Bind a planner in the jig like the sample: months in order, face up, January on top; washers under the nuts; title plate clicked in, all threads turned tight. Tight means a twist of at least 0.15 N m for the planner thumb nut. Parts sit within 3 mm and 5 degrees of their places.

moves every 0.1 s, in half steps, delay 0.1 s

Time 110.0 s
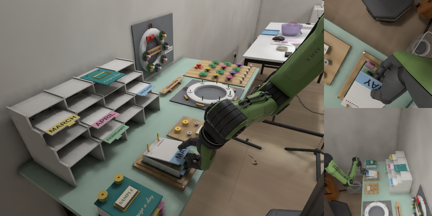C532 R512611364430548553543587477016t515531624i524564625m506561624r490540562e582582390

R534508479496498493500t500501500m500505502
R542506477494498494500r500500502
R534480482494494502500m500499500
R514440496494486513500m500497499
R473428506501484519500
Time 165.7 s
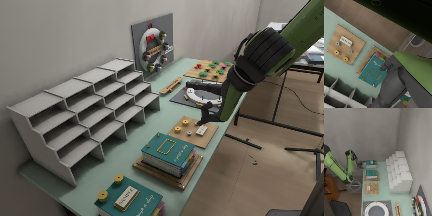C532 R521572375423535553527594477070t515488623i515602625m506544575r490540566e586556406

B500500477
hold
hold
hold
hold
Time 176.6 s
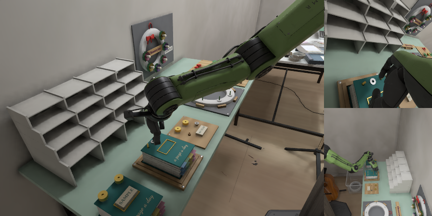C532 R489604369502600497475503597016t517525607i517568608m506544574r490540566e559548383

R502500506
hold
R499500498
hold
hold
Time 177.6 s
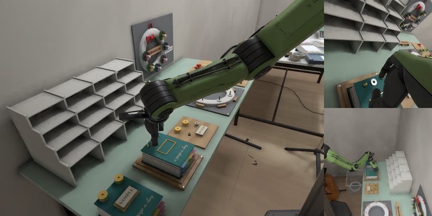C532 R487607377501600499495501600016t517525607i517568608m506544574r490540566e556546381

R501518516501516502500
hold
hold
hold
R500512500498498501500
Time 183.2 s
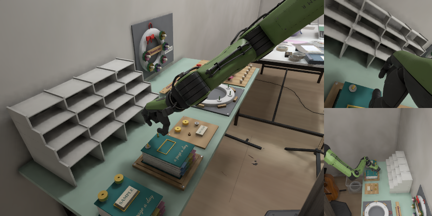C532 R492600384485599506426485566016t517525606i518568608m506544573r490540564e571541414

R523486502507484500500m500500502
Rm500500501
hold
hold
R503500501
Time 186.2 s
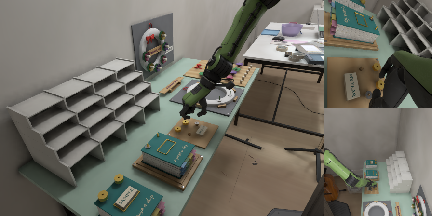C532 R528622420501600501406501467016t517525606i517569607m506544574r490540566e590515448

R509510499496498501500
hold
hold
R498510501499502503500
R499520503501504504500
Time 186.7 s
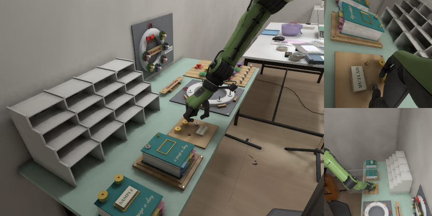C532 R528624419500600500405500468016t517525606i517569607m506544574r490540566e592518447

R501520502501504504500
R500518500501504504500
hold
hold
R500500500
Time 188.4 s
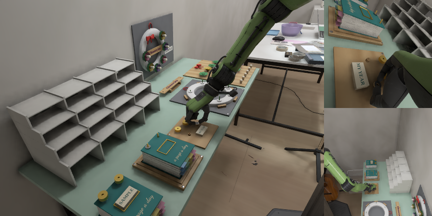C532 R528627420497600500405497470005t518531607i518559609m506544574r490540566e596523446

Ri501495497
R499496498t500504498i501494497m500500497r500500497
R488480493m500500497r500500497
R474464486502506499500m500500497
R450460464502532503500i501497499m500500497r500500497
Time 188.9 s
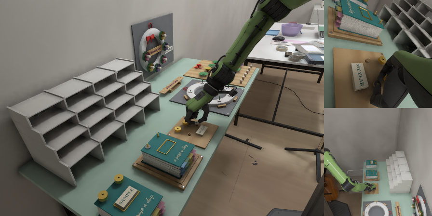C532 R527624419498600501405498470001t518533606i519556606m506544570r490540562e592520446

R433466451502558511500t500503499i500498500m500500497r500501497
R433464446499570513500m500500497
R440460446498572511500t500502502i500498502m500500507r500500507
R442460445495572511500t500503502i500498502
R446466452493566507500
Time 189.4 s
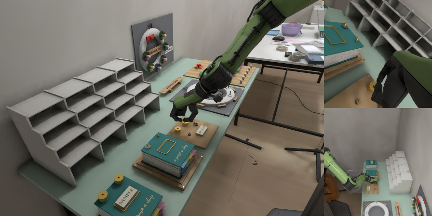C532 R508613404489599503406489533000t518538606i519553607m507543572r490540564e590535436

R468482473497538502500t499504500i500498500r500500502
R489494495t499504500
R501498504500500500500t500501499
Rt501501499i501497499m500500498r500500497
Rt501501498i501496498m500500497
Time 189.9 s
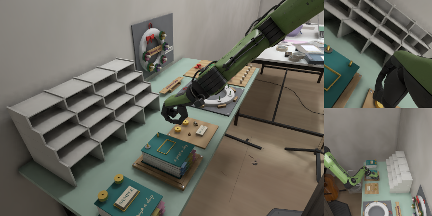C532 R504610401489599503413489549000t518540606i519552608m507544574r490540566e588540430

Rt500502499m500500497r500500497
R500500500500502500500m500500497r500500498
R508504502496524498500t500499500i500502500m500500499r500500499
R517510503491548497500t500492501i499510500m500500502r500500502
R525514505491566497500t500487502i498516500m500500504r500500503
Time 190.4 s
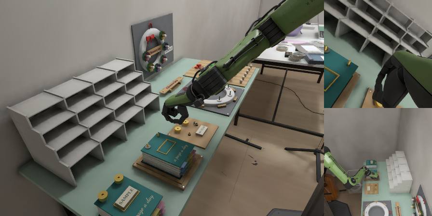C532 R506611401490600501424492564000t518538606i519554608m507544571r490540563e588543427

R531518503494574494500t500487500i498515500r500500503
R537520502496578493500
R540520499500578493500
R538518499503566493500
R531514496504552495500
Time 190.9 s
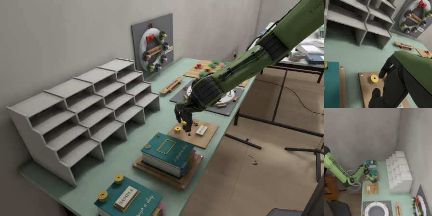C532 R515616401496600502477497597016t518525606i517568608m507544574r490540566e585553412

R519508497504530495500
R507502500
hold
R501498502500500500500
hold
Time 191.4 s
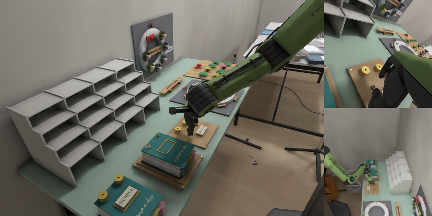C532 R519618401499600504496496600016t518525606i517568608m507544574r490540566e584554408

R500500500 B500500499
B500500490
B500500474
B500500458
R502500503 B500500454
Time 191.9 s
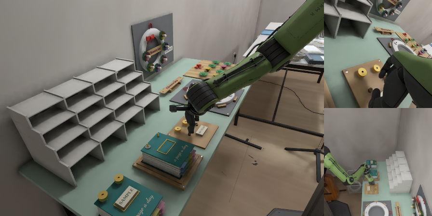C532 R521618408499600504501496600016t518525606i517568608m507544574r490540566e588554413

B500500463
B500500481
R497498495
hold
R500500500
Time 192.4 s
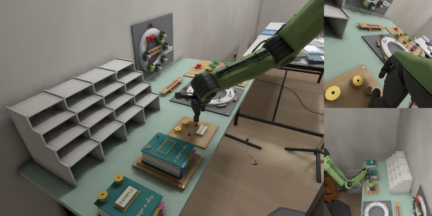C532 R527618420500600504510496599016t518525606i517568608m507544574r490540566e593554418

hold
hold
hold
hold
R500514500
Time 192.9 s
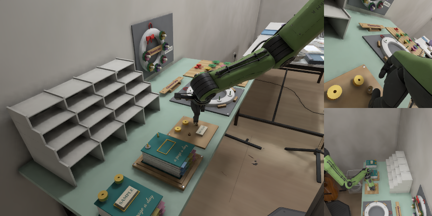C532 R527618420500600504510496599016t518525606i517568608m507544574r490540566e593554418

R501528502497502499500
R500522500
hold
hold
hold
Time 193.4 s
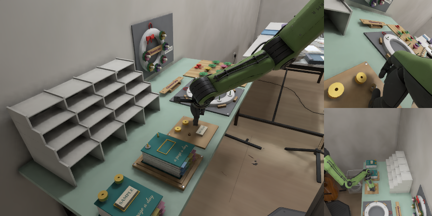C532 R527622420500600503511497599016t518525606i517568608m507544574r490540566e592555416

R501502502498488504500
R501506504496478505500
R503506505496474505500
R502504503498474504500
R503504501497476502500
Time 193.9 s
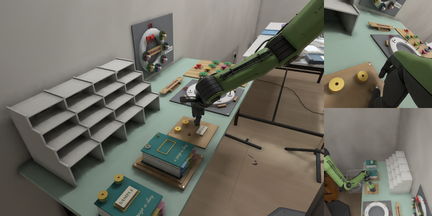C532 R527623421497600500493500600016t518525606i517568608m507544574r490540566e597554421

R501506497497476502500
R502508499497480502500
R503512498497486502500
R502516499
R502518499497498499500
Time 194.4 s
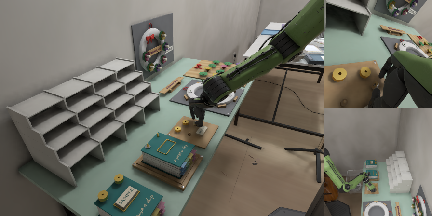C532 R528626420495600496477503597016t518525606i517568608m507544574r490540566e601553424

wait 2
R500500500
hold
Rt500504500i500496500
R500502500t500505500i500495500
Ri500495500
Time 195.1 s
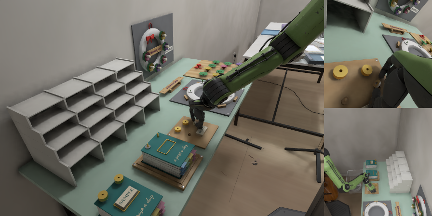C532 R528627420496600495477504597012t518528606i517566608m507544574r490540566e601553424

R500502500i501495500
Rt500502500i501495500
Ri501495500
Rt500503500i500495500
Rt500501500i500499500
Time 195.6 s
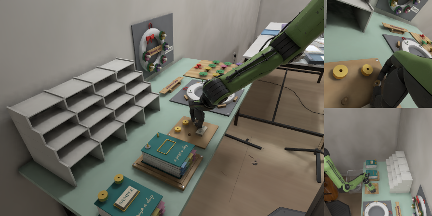C532 R528628420496600495477504597005t517531607i518559608m507544574r490540566e601553423

Rt500501499i500498499m500500499
R500498500t501503498i501496497m500500497r500500497
R500494500
R500488500501500502500t500505498i501495498m500500497r500500497
R500486500m500500497r500500497
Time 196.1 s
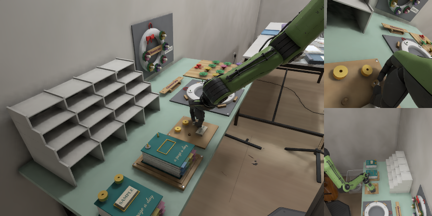C532 R528626420495600496477503597004t518532606i518559608m507544571r490540563e601553424

R500486500503500501500m500500497
R500486500m500500497r500500497
R502488499
R502492499i501494497m500500497r500501497
hold
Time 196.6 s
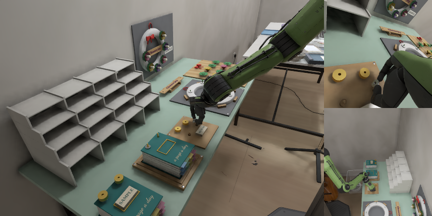C532 R528623420495600497477501597003t518533606i518559608m507544566r490541558e601552425

hold
Rm500500497r500501498
R500500500500498500500
R498500501500494500500
R499500503500488500500m500501499r500501499
R501500504500486500500
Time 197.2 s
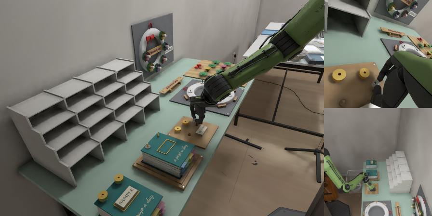C532 R528623420495600497472501596003t518533606i518559608m507544563r490542556e602551426

R501500504500488500500
R499500503500488500500
R499500503500488500500
R501500504502486499500
R501500504502486499500
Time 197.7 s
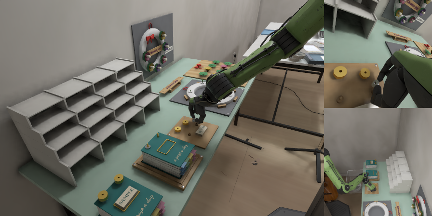C532 R528623421495600497462501593004t518533606i518559608m507545562r490543556e604549429

R501500504500488500500
R499500503500488500500
R501500504500488500500
R501500504500488500500
R501500502500488500500
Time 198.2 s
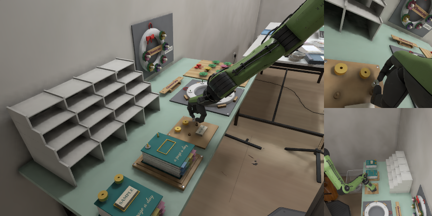C532 R528623423496600497450500587004t518533606i518559608m507545562r490543556e605547432

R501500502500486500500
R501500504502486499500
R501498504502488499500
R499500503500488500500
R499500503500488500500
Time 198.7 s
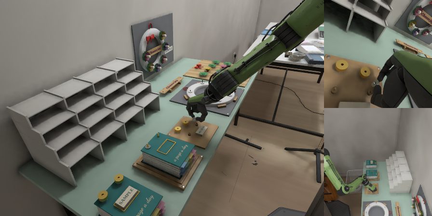C532 R528623424496600498441499581004t518533606i518559608m507545562r490543556e606545435

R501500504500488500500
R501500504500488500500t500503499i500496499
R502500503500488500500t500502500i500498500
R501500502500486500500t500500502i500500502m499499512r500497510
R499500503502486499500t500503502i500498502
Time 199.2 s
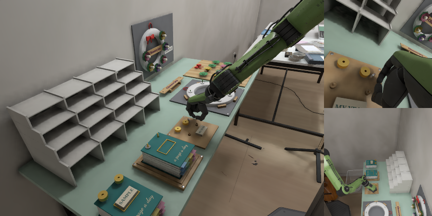C532 R528624425496600498430499572000t518537605i519552606m507544564r490542557e607543438

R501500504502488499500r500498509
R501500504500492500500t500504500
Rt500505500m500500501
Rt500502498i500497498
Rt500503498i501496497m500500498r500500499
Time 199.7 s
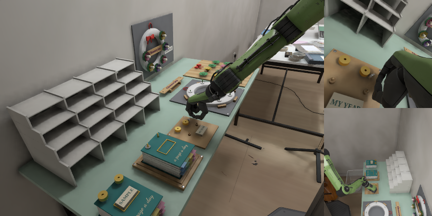C532 R528624425496600499426498567000t518540607i519552609m506543574r490540566e608541439

R495498496500510500500t500499498i500500498m500500499
R491496494500520500500t500492500i499509500
R490496492502526499500t500486501i498516500m500500501r500500501
R490496492501526497500t500486503i498515501m500500501
R490498492499526498500t500491502
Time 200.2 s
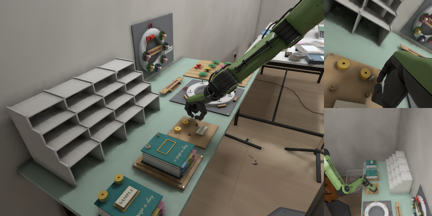C532 R526623424497600499437498578007t517531606i518562608m506543573r490540566e605546434

R490500492499524498500t500497499
R488500493501524497500i500501500
R489500491501526497500t500500499
R490498492499526498500
R490500492499524498500
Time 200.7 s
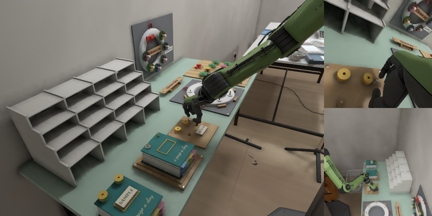C532 R523623422499600499458500591015t517525606i517568608m506543574r490540566e599551426

R488500493499526498500
R488500493499526498500
R490500492499524498500
R490502492499522498500
R495506496499518498500
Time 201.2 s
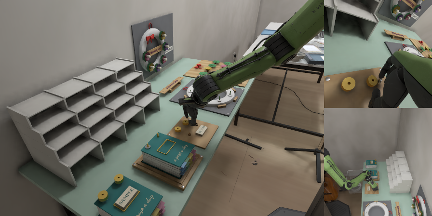C532 R520623420500600498482502598015t517525607i517568608m506543574r490540566e593554419

R501510497499512498500
R506508501
R509502503
R511500505
R511500505500500500500
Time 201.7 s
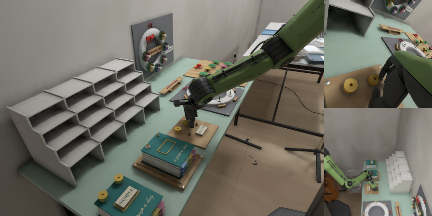C532 R521625420500600498488502599015t517525607i517568608m506543574r490540566e593554418

R512500504
R511500505502500499500
R507498510503500501500
R505496518504500502500
R504494524504500502500
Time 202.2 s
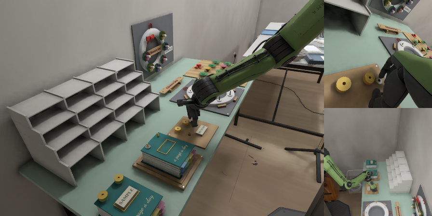C532 R524625422500600500488500599015t517525607i517568608m506543574r490540566e595553420

R501494523506498501500
R501496516
hold
R500500500
hold
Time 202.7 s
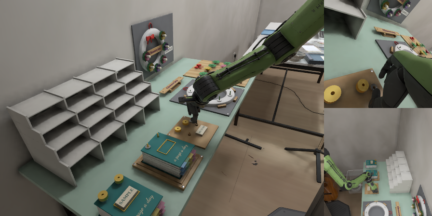C532 R524624426499600503487497599015t517525607i517568608m506543574r490540566e595552422

R500502500500502500500
R502512499499506498500
R502524499497510499500
R499526498497508499500
R499520498497504499500
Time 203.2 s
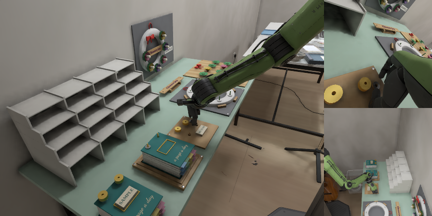C532 R524628426500600501492499600015t517525607i517568608m506543574r490540566e593554419

R500512500
hold
hold
Rt500505500i500496501
hold
Ri500496501
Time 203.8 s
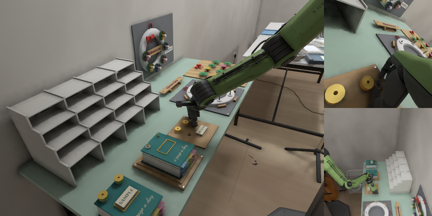C532 R524629426500600500493500600013t517527606i517567607m506543574r490540566e593554418

Ri500495500
Rt500502500
Ri500496500
Rt500502500i500496501
Rt500503500i500496501
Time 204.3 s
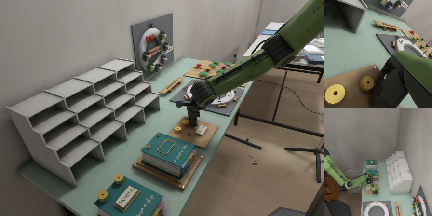C532 R524629426500600500493500600006t517531606i518561607m506543574r490540566e593554418

Rt500503500i500496501
Rt500500499i500499499
Rt501502498i501497498m500500498r500500498
Rt501503498i501496498m500500497r500500497
R502500499t501504499m500500497
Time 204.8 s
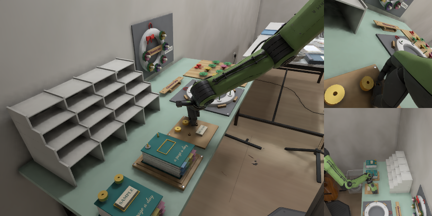C532 R524629426500600500493500600005t518532606i518560607m506543573r490540565e593554418

R503490498501498502500t500504499m500500497r500500497
R502482499503498501500i500495498m500500497r500500497
R502478499503498501500m500500497
R501480497503498501500t500505498i501495498m500500497r500500497
hold
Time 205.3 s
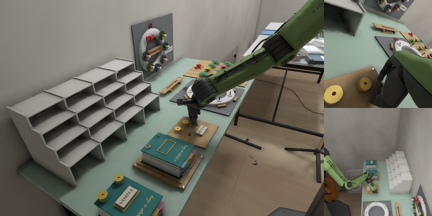C532 R525625426499600502491498600004t518532607i518560607m506543568r490540560e594553421

Rm500500497r500501497
hold
hold
R487488487498492501500m500501498r500501498
R473478474496482501500
